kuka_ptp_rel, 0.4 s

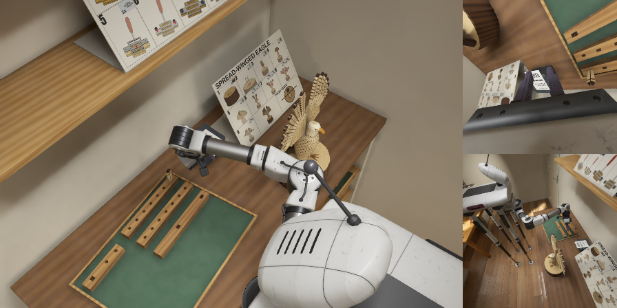R joints 76 102 -88 96 -104 99 35, 712 -342 1041, 1 -44 -90, 30 86 -42, 28. Torso joints 672. Base. Camera 82 341 2209, 39 -50 -78, -80 -60 -1

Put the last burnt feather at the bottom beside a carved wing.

PTP_REL {A1 -11.11, A2 -5.86, A3 3.07, A4 -18.19, A5 4.87, A6 -0.22, A7 27.88}
